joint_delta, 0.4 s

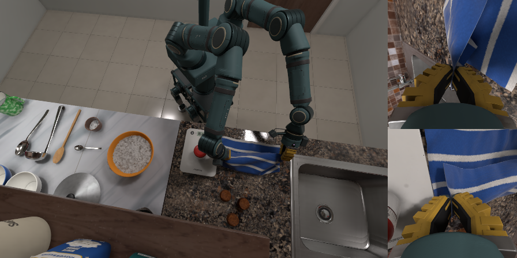R joints -21 57 -69 91 -114 -62 156, 608 -334 63, 23 26 -94, 61 71 35, 0. L joints -23 67 -11 60 31 23 32, 766 -120 76, 49 -50 -72, -47 54 -70, 0. Torso joints 76. Camera 667 -504 840, -29 17 -94, 58 81 -3

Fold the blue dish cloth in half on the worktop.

R475505497535493520482499 L513489491540477550462500
